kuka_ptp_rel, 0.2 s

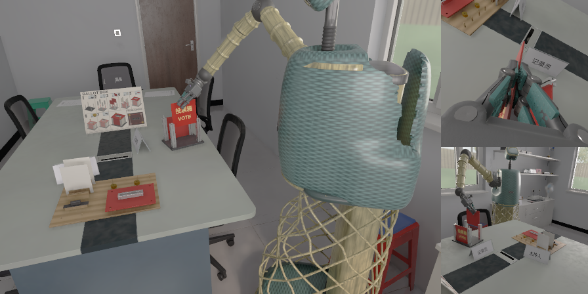R joints 141 40 -9 95 -136 36 -118, 804 -499 270, 52 53 -67, 71 -70 0, 2. Torso joints 680. Base. Camera 115 1123 780, 25 -88 -41, -97 -26 -3

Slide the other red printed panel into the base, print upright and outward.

PTP_REL {A1 -2.82, A2 1.97, A3 2.06, A4 -0.40, A5 0.44, A6 -1.45, A7 -2.38}
GRIP(0.0)
SET_torso({t1 0.9})
